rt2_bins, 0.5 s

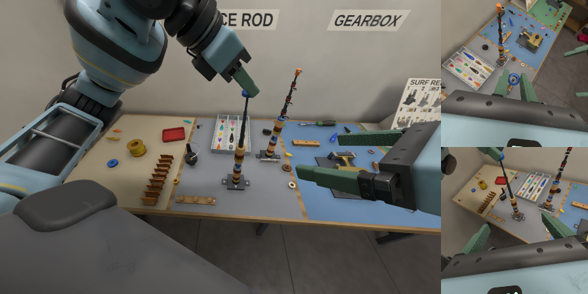R 414 -51 332, 38 68 -63, 87 -49 0, 110. L 496 114 376, 49 -48 -73, -71 -70 -2, 24. Base. Head 26 46. Camera 202 35 507, 63 30 -72, 44 -90 0

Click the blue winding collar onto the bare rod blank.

0 128 128 128 128 128 128 1 128 128 58 128 128 128 223 128 128 128 128 128
